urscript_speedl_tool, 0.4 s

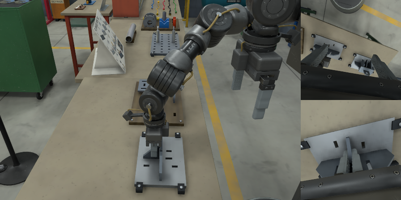R 10 600 620, 0 100 0, 4 0 100, 8. L 216 310 491, 0 100 0, 10 0 -100, 110. Camera 1482, 0 54 84, 100 0 0

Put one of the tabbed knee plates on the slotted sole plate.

speedl(in_tool([0.001, -0.001, 0.002, 0.00, 0.00, 0.00]), a=5) # right
rq_move(191) # right
speedl(in_tool([0.000, 0.000, 0.000, 0.00, 0.00, 0.00]), a=5) # left
rq_move(0) # left
